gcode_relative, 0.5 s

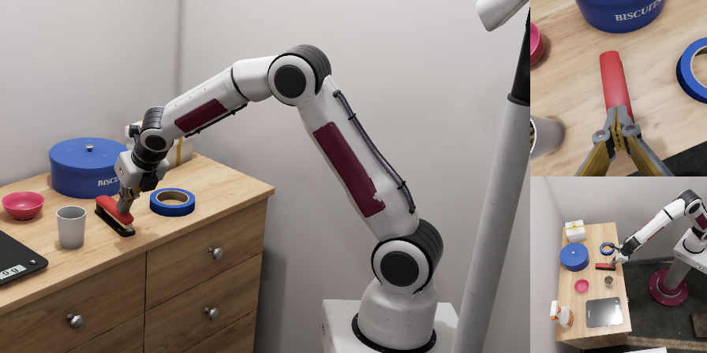R 577 -373 66, 28 -43 -86, -84 -54 0, 0. Camera 464 1302 921, -11 -90 -41, -99 8 9

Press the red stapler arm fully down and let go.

G91 G1 X-28.2 Y19.1 Z71.5 A-0.1 B0.0 C0.0 S58.4
